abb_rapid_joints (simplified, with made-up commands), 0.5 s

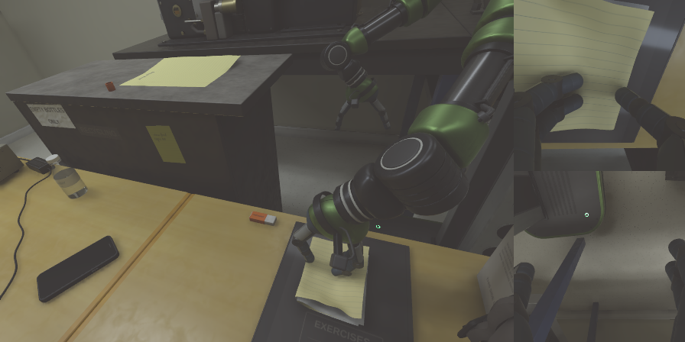R joints -30 0 66 21 -107 33, 275 -69 795, -11 -8 -99, 99 -5 -10, 126, tips 0 -75 146, 12 74 147, -12 74 147. L joints 64 -13 78 56 -51 90, 293 457 799, 15 1 -99, 99 9 15, 31, tips 0 24 145, 12 -24 146, -12 -23 147. Torso joints 818. Camera 252 729 1219, 38 -70 -60, -91 -38 -13
T_ROB_R: MoveAbsJ [-29.8,-0.3,65.8,20.6,-106.9,32.8], v10, fine, tool0;
T_ROB_R: g_MoveTo 126.1;
T_ROB_R: Set_thumb [0.0,-74.8,145.6];
T_ROB_R: Set_index [11.5,73.6,146.7];
T_ROB_R: Set_middle [-11.5,73.6,146.7];
T_ROB_L: MoveAbsJ [64.2,-12.5,77.9,55.6,-51.3,89.6], v10, fine, tool0;
T_ROB_L: g_MoveTo 30.8;
T_ROB_L: Set_thumb [0.0,24.3,145.5];
T_ROB_L: Set_index [11.5,-24.0,146.5];
T_ROB_L: Set_middle [-11.5,-23.3,146.8];
Set_torso [818.4];

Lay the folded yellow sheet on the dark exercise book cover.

T_ROB_L: MoveAbsJ [57.3,-9.4,75.3,42.1,-48.0,103.8], v150, fine, tool0;
T_ROB_L: g_MoveTo 29.4;
T_ROB_L: Set_thumb [0.0,24.4,145.5];
T_ROB_L: Set_index [11.5,-23.5,146.5];
T_ROB_L: Set_middle [-11.5,-22.5,146.8];
